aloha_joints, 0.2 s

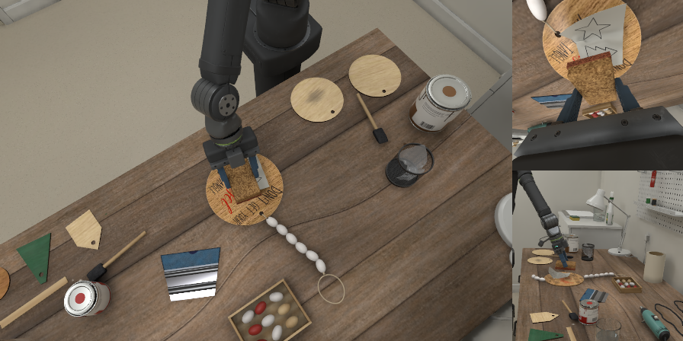R joints 52 29 106 30 30 -65, 374 -363 92, 39 -8 -92, 21 98 0, 61. Camera 637 -449 811, -33 16 -93, 54 84 -5
[0.909, 0.504, 1.857, 0.532, 0.526, -1.131, 0.55]

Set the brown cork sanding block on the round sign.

[0.933, 0.460, 1.933, 0.566, 0.510, -1.191, 0.46]
